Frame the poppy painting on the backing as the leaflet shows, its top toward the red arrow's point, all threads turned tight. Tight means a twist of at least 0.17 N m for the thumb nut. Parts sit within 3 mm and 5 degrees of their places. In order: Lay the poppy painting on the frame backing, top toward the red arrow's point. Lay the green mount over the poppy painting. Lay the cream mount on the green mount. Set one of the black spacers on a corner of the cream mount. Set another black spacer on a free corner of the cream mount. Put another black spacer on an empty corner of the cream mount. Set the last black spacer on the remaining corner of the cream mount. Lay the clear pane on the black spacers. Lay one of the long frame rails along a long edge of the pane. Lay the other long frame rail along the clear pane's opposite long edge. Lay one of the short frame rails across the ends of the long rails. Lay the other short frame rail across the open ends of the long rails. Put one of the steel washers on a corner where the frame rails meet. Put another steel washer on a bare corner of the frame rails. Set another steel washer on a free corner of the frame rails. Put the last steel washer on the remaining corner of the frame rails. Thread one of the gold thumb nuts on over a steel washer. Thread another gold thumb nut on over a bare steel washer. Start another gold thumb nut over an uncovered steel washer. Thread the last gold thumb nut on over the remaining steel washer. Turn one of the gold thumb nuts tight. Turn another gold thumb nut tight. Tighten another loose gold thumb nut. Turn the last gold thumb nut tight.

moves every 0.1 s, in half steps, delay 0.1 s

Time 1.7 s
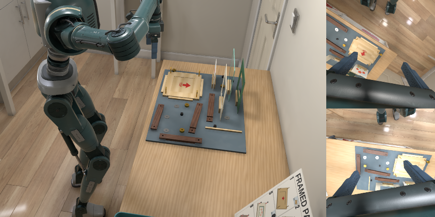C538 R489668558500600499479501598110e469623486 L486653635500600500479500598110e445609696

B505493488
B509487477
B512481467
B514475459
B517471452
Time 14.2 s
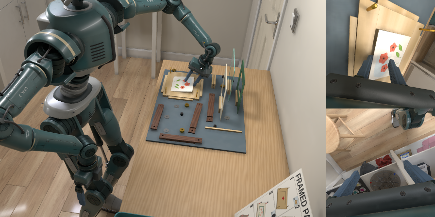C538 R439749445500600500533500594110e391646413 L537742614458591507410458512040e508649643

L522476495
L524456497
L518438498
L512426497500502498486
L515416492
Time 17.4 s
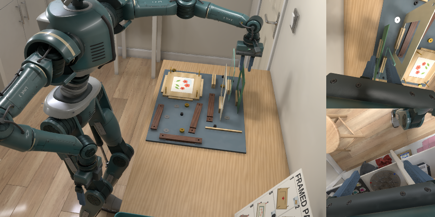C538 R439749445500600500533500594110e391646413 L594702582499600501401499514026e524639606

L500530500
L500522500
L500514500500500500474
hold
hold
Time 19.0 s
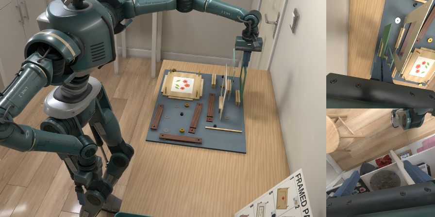C538 R439749445500600500533500594110e391646413 L593693582506600500401506514001e522632614

L480396501495500474500
L476396499496502482500
L468400502499502496500
L456404500502502516500
L444418503500500532500
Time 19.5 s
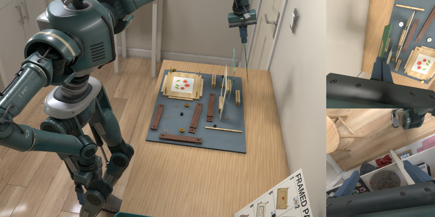C538 R439749445500600500533500594110e391646413 L587664582525597497404525514001e514619629

L434460516486488546500
L426510534473474554500
L431550545462466553500e481542561
L439570546460464549500
L445574545460462547500
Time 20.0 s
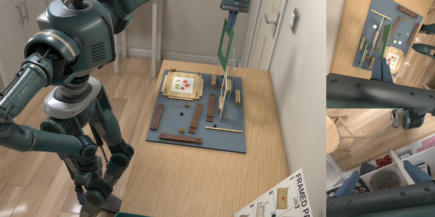C538 R439749445500600500533500594110e391647413 L569658588487597479401487498001e511620634

L447572545461460545500
L449572545461460545500
L451570544461462545500
L453568546461460543500
L456566548461460543500
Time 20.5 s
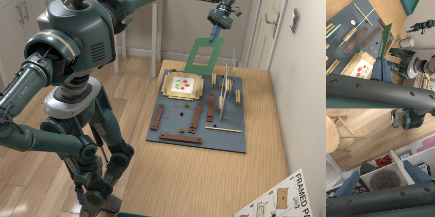C538 R439749445500600500533500594110e391647413 L554678601466570437422441478001e500637653

L458566548461462543500
L460568549461462543500
L460568549461462543500
L462566549461462543500
L462566551461458543500
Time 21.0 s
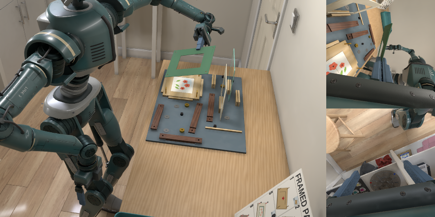C538 R439749445500600500533500594110e391647413 L542696614476527407462409484001e489647661

L460562553463456539500
L454556554470446530500
L448546551478432521500
L442530548489424509500
L439520542494422503500
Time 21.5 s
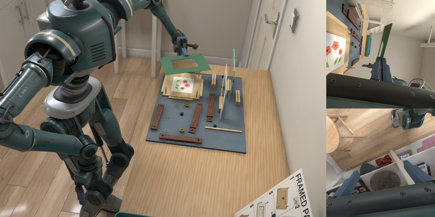C538 R439749445500600500533500594110e391647413 L529713629523493403495400506001e481652665

L435508530487424496500
L438502520480430488500
L457500511482452488500
L480498503489478491500
L489496495491490491500
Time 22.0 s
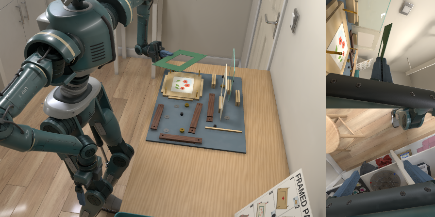C538 R439749445500600500533500594110e391647413 L513715636576480438485402513001e475651668

L489496495489490491500
L489496495489490491500
L487496496489492493500e498522496
L487496496489492493500e492520499
L488498498491490493500e490520499
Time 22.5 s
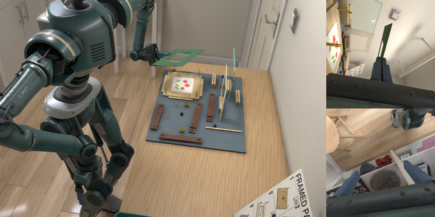C538 R439749445500600500533500594110e391646413 L510714635580469448476405521001e477656666

L489498495489490493500e482520502
L487498496489488493500e470520506
L482504488487480494500e460532505
L479510478483470494500e452546500
L481516476484466498500e445552497
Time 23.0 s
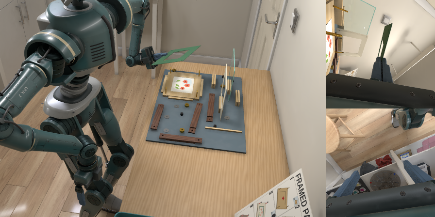C538 R439749445500600500533500594110e391647413 L506714633583459462467409527001e470663667

L501532476502470516500e462528499
L525550473521478538500
L535554473528484547500
L533552478528490545500
L524540485520494534500
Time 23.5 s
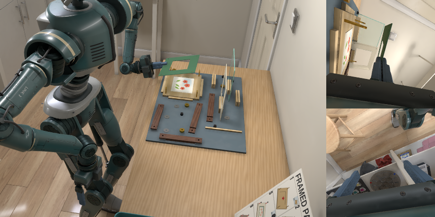C538 R439749445500600500533500594110e391646413 L509724626597480484482402512001e463668667

L513526492513496521500
L505520495505498511500
L504516498
L502514500500500502500
L500512500
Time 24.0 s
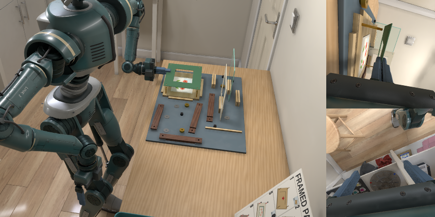C538 R439749445500600500533500594110e391646413 L513732623599500486500400500001e465666667

hold
hold
hold
L500500500500500498500
L500504498502502498500
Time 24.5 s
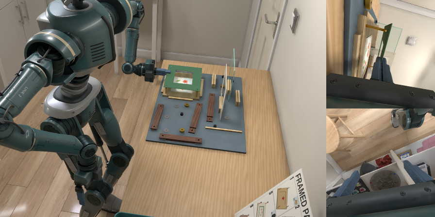C538 R439749445500600500533500594110e391646413 L513733623599500486500400500001e464667667

L502506498502502498500
L502508500
L500508500
L500510500
L500510500
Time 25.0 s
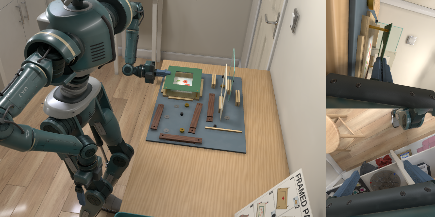C538 R439749445500600500533500594110e391646413 L513736623599499485499400499001e463670666

L500508500
L500508500
L500508498
L500508498
L500508500
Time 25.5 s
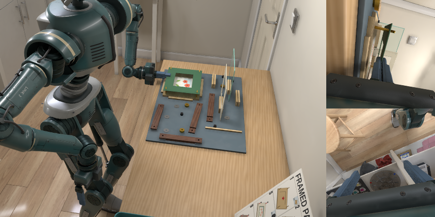C538 R439749445500600500533500594110e391646413 L513738623599499485499400499001e463672666

L500508500
L500508502
L501508504
L500506502
L500506500
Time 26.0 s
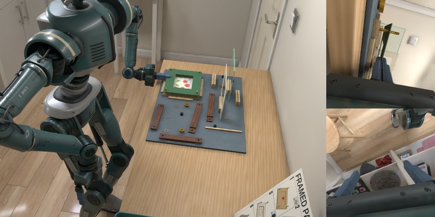C538 R439749445500600500533500594110e391646413 L513740623599499485499400499001e462673665

L500506498
L500504498
hold
hold
L500498500500500500510
L496494501500500500509
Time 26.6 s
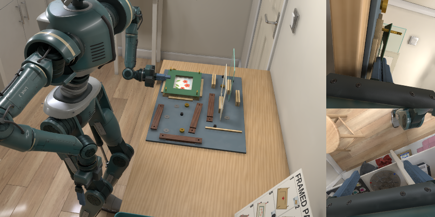C538 R439749445500600500533500594110e391646413 L513741623599499485499400499001e462674665

L482496504
L467500506
L454500506
L452494506
L462468503498502498500
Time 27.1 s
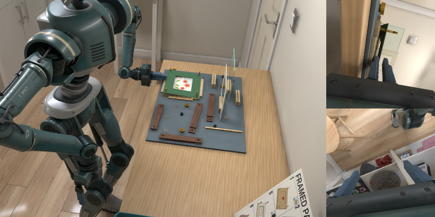C538 R439749445500600500533500594110e391646413 L506740624599500485499400499010e460674665

L479440495498508498516
L502424468493528495500
L521420439489550491500
L531420426485562490500
L530422422485566490500
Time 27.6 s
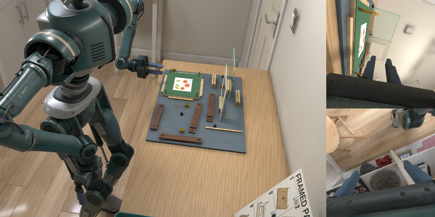C538 R439749445500600500533500594110e391646413 L503724618594495465497400505026e465661669

L528422420484568488500
L528420420484568486500
L531426426486566482500
L535432427487562475500
L545440428489558463500
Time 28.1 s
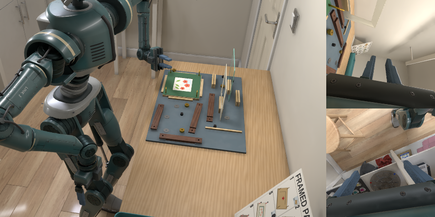C538 R439749445500600500533500594110e391646413 L512701594547475416492403525026e474647668

L552450431492552453500
L558462434493544442500
L562472436496540436500
L562482436508538438500e566580433
L562486434521536441500
